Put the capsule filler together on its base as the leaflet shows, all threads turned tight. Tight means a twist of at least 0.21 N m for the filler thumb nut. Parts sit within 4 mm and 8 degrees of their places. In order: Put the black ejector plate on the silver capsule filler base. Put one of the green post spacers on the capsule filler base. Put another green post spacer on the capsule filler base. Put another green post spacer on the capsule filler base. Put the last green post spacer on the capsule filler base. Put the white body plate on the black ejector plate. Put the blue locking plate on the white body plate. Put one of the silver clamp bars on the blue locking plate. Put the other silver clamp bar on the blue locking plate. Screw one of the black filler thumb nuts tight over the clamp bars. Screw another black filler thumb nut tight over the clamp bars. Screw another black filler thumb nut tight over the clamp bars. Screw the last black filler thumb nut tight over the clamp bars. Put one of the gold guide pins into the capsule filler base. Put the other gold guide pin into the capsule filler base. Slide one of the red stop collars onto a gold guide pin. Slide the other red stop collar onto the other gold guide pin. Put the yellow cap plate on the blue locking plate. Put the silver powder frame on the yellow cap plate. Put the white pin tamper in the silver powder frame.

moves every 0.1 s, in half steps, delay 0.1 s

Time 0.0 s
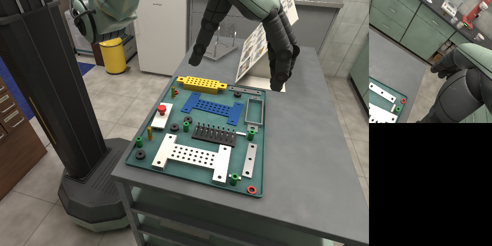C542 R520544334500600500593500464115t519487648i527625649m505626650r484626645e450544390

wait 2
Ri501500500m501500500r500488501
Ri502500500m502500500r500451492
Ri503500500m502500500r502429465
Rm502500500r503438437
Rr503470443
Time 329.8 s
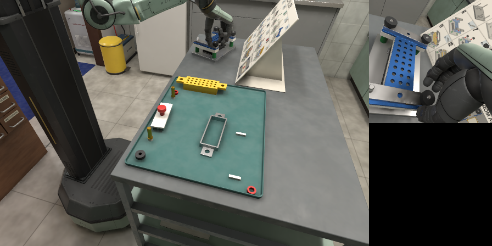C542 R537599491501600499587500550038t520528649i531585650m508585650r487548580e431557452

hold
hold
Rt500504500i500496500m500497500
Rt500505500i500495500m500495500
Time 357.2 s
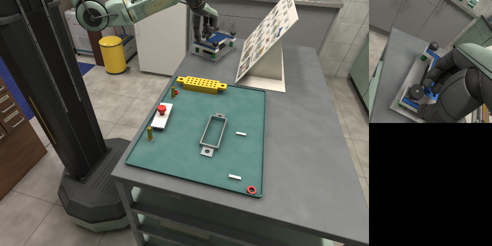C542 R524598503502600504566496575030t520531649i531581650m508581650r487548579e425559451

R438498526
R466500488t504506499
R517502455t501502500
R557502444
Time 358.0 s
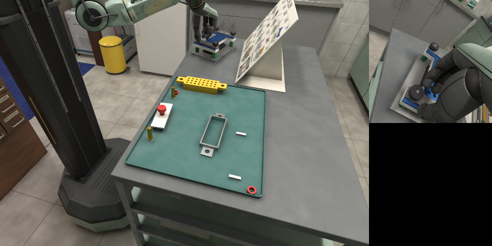C542 R523598503502600504565496575030t520532649i531581650m508581650r487548579e425559451

R440500527
R466500488t504505499
R515502454
R554502445
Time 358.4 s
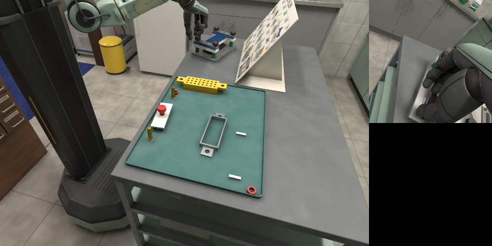C542 R513598508503600503566495575030t520532649i531581650m508581650r487548579e417560450

R558502471
R536500511
R485498546
R443498556
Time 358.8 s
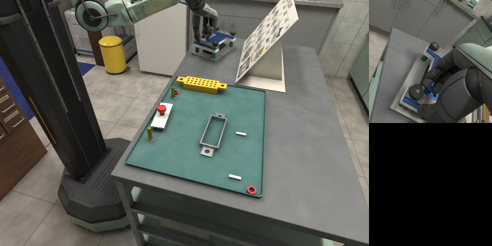C542 R523599503502600504565496575030t520532649i531581650m508581650r487548579e425559451

R440500527
R466500488
R515502454
R552502445500500502500
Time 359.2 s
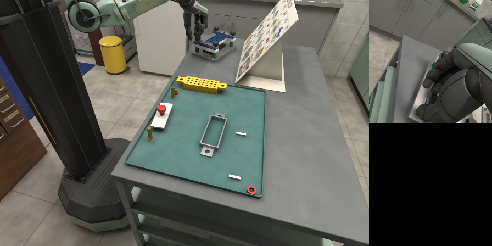C542 R513598508503600503566496575030t520531649i531581650m508581650r487548579e417560450

R536504480495500505500
R502504519493500504500
R486502525495500503500i500497499
hold
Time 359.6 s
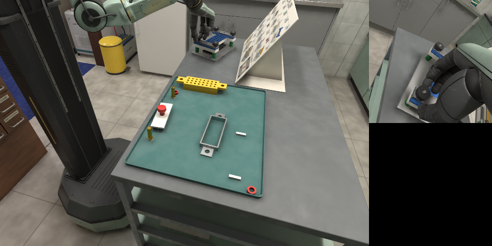C542 R519599504500600501565499576030t520532649i531581650m508581650r487548579e423559451

hold
hold
Ri500501500
hold
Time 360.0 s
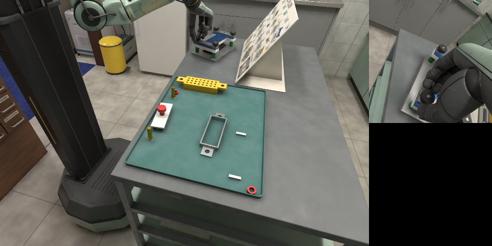C542 R518599505500600500566500576030t520532649i531580650m508581650r487548579e422559452

R500500502t500503500i500497500m500496500
R499500504498500500500t500504500i500496500m500494500
Rt500504500i500496500
R502500500t500499500i500496500m500494500
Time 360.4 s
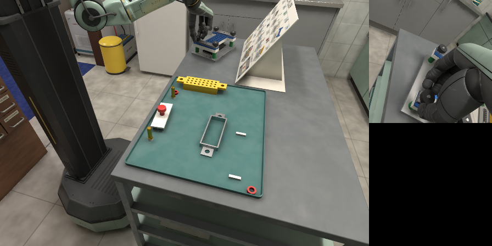C542 R518599506500600500566500576025t520534649i531578650m508578650r487548579e423559452

Rt500499500i500496500m500494500
Ri500496501m500494500
Ri500495500m500500499
Ri500494500
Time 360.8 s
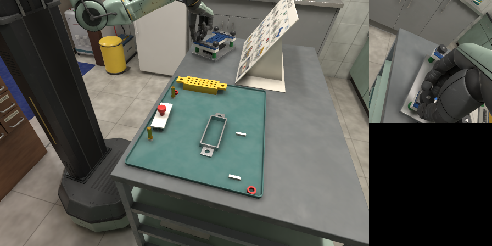C542 R519599506500600500565500576022t520532649i531574650m508572651r487548579e423559452

Rt500508499i499496499m500494498
Rt501518495i498492497m499489496r500501497
Rt502527492i497488495m499485494r500500496
R498502500t503531489i497484494m499483493
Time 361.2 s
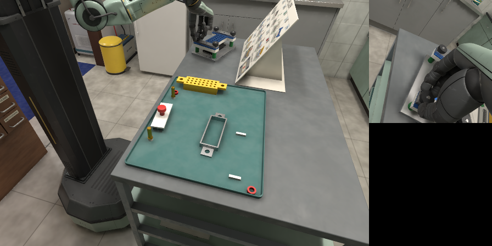C542 R519599506500600500566500576019t519534649i531572651m508571650r487548579e423559452

R498502500500504502500t503527491i498486495m499485494r500500497
R498500500500512502500t504530489i497485494m499484493r500500497
R498500500500518500500t505533487i497484493m498482491r500500497
R498500500500518500500r500501497
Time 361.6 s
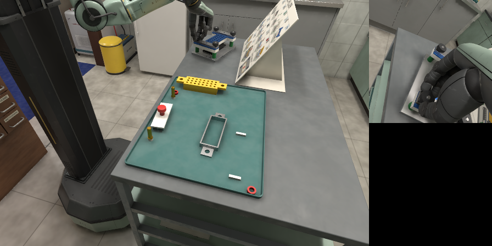C542 R519599506499600500568501573017t519535648i531571650m509571650r487549574e422559452

R498500500500518500500r500501497
R500500500500518500500t505532488i497483494r500501497
R500500500500526500500
R500500500500542500500m499483492r500501497
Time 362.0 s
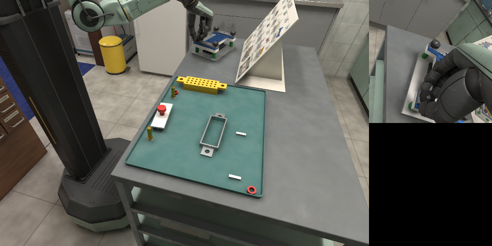C542 R519599506500600500578500563016t519535648i531571650m508571650r487550571e420560452

R498500500500552500500
R498500500500554500500
R500500500500554500500r500501499
R500500500498554500500
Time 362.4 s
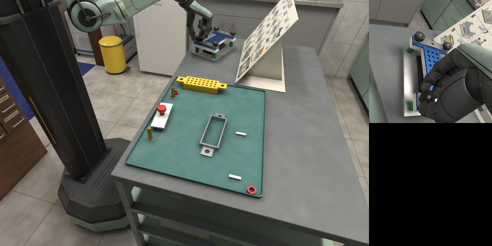C542 R518599506500600500595500532016t519536648i532571650m507571650r487551568e417560452

R498500500498556500500
R498500500500556500500t505529490i496485494m500484493
R500500500500542502500t506532488i496484493m500482491
R498500500500520502500t508532488
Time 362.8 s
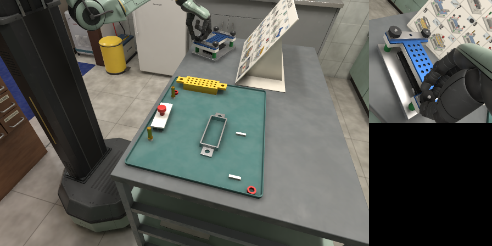C542 R519599506500600501600500491017t517536648i531571650m507571650r487551567e419559455

Rt510533488
hold
hold
R498500500500528502500
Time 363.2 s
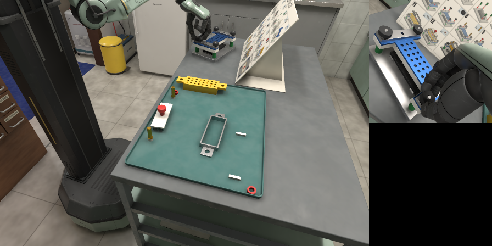C542 R519599506500600500598500482017t515535648i531571650m509572650r487551567e420559456

R498500500500550502500
R498500500500536500500t512533488m497480491
R498500500500514500500
Rt514533487m497478490
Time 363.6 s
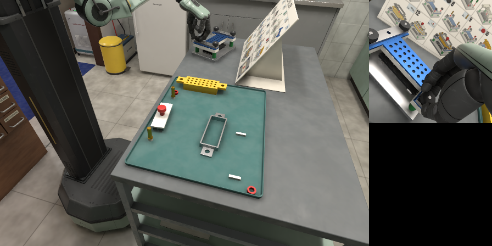C542 R519599506500600500592500461017t514535648i531570649m510573651r487551567e423558460

hold
R497500497501504502500t515533487
R497500497501520502500
R499500498500532502500
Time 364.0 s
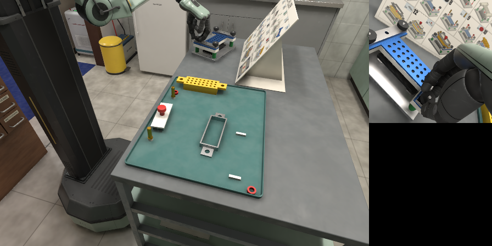C542 R519599506500600500591500459017t515536648i531570649m507573651r487551567e423558461

R500500502500522500500i496483494m500482492
hold
hold
hold
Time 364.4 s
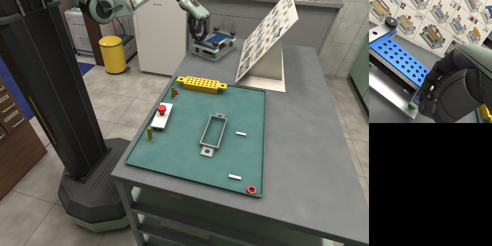C542 R518599505500600500584500446015t521537648i531571650m507570650r487551567e426557463

R500500502500520502500
R501500502500534502500t507531488i497482493m500483491
R500502502500526500500
R500500502
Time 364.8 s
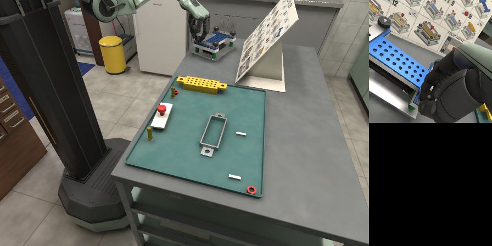C542 R519599505500600500577500436015t520536648i531571650m507571651r487551567e428556466

hold
Ri496484493m499480490
R500500502502506500500
R500502502502528500500
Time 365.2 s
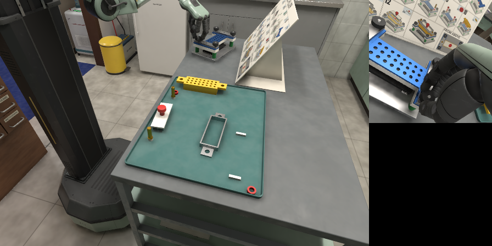C542 R518599505500600500574500433015t519537648i532570650m508572651r487551567e429556467

R500502502500548502500
R500500502500536502500t511532488m498481491
hold
R498500500502504500500
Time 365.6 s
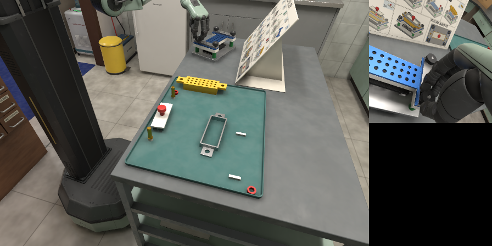C542 R519599506500600500557500418015t517537648i532569649m509573651r487551567e434553471

Rt513532488i496485494m498479490
Rt510524493i497489496m499484493
Rt504508498i499496499m500494498
Rt500499500i500501500m501500500
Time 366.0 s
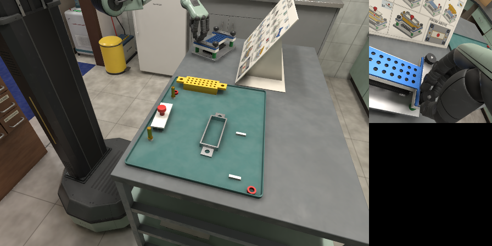C542 R519599506500600500557500418015t517537648i532569649m508572651r487551567e434553471

Rm500501500
Ri500501500
Rt501500500i499501500m500501500
Rt501497500i499503500m500503500
Rt502494500i500508500m500508499r500499504
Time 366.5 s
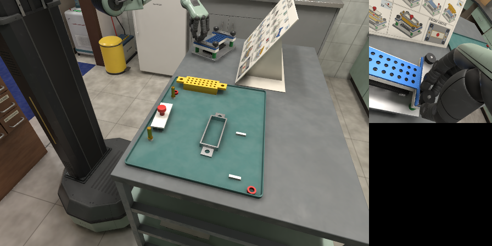C542 R519599506500600501556501417020t516534648i533572650m508575651r487551567e434553471

Rt502491500i500513499m500512498r500499506
Rt502495501i498512500m500511499r500499508
Rt501499500i498506500m500504500r500499507
Ri499500501m500499501r500499506
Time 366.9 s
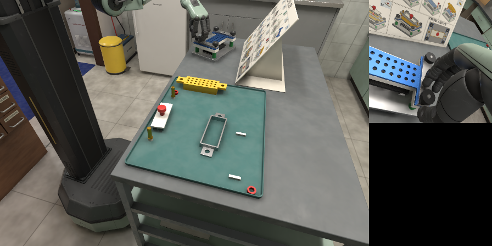C542 R518599506500600501556501417039t519527648i532584649m508586649r487550573e434553471

Rm500497500r500499504
Rt500501500
Ri500499500r500499501
Ri500499500
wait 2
R500498500
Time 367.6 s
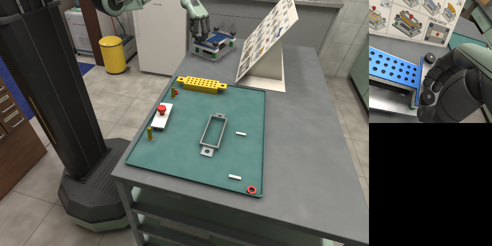C542 R518599506500600501556501417036t519529648i531584650m508584649r487548579e434553471

R500496500
R500490500
R500482500
R500478500
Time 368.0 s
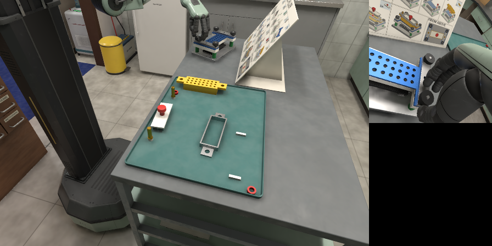C542 R518598506500600501556501417036t519529648i531583650m508584649r487548579e434553472

R500480500
hold
hold
R500500500
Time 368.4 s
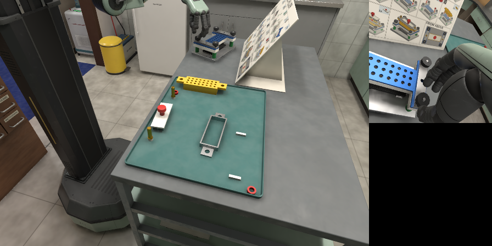C542 R518594506500600501556501417036t519529648i531583650m508584649r487548579e435553472

hold
Ri500501500
Rt500496501i499506501m499495498
Rt500483503i496520503m498481485
Rt500471502i493531501m498470463
Rt501468499i494532497m500474452
Rt501474496i493522495m501488462
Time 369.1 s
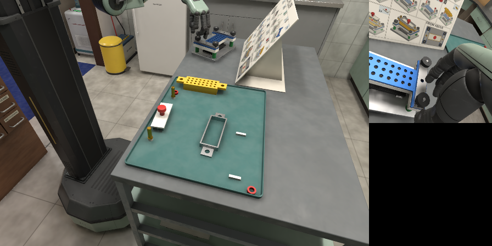C542 R518594506500600501556501417051t519513651i527603653m507565633r487548579e435553472

Ri495512497m501498476
hold
Rm500500494
hold
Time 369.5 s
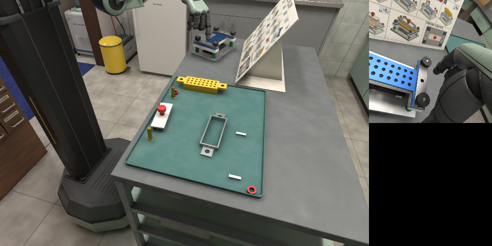C542 R518594506500600501556501417082t520488647i520625648m507553592r487548579e435553472

hold
hold
R500486490t500508502i500492502
R499476477t500511502i500488502
R496482456t500514501i500486501
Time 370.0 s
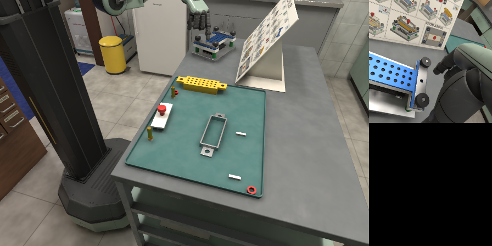C542 R518593505500600501556501417081t520488647i520624649m507553589r487548579e435553472

R496494433t499512500i499488500
R494500412500498500500t499510500i499489500
R494504398t500510500i500490500
R493504393498498500500t500510500i500489500
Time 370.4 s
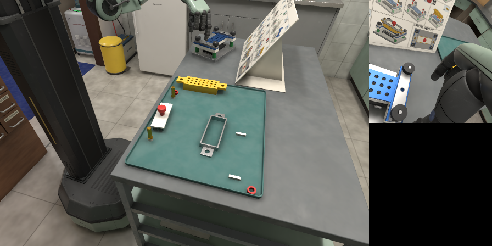C542 R518591491500600501557501418056t519504649i519607650m507553589r487548579e430556464

R490504395t500511500i500489500
R488506396498498500500t500510500i500489500
R486506396t500510500i500489500
R482504395498498500500t500509500i500489500
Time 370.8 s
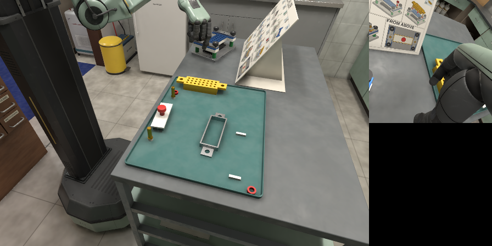C542 R516592468499600501558501419037t519517649i519593650m507552589r487548579e421559453

R480504396t500510500i501488500
R475506397t500510500i500493500
R473506399498498500500t500510500i500495500
R471504398t500504500i500497500
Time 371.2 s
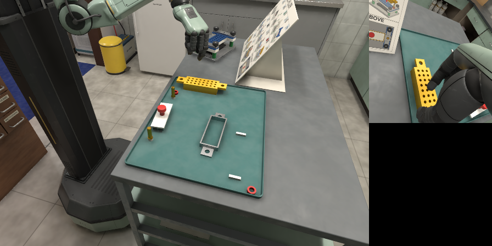C542 R511593445499600501559501419019t519528649i520581650m508552589r487548579e410561447

R467504399i500499500
R462504400t501505498i501493498m500500499r500500499
R460504402496498499500t500501500i500499500m500500501r500500501
R459504404t500504499i500496499m501500500r500501500
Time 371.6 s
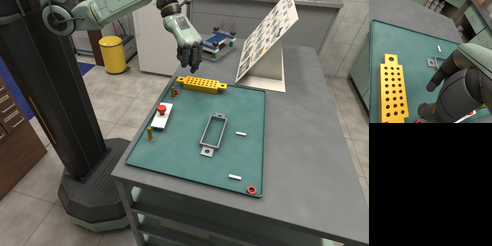C542 R504594423499600501560502420013t519534649i521578650m508552589r487548579e400561446

R459506408t500508498i501493498m500500498r500501498
R456506409498500500500t501515496i502485496m500500496r500500496
R454504411498498500500t500498501i500502501m500500501r500499501
R453504413i499508502
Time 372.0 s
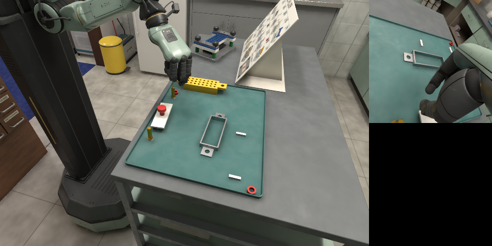C542 R494595402499600501561501421000t520542646i522569648m508552587r487549577e394560450

R451504414t499490503i498511503r500500503
R450504416498498500500
R449504414
R453506421
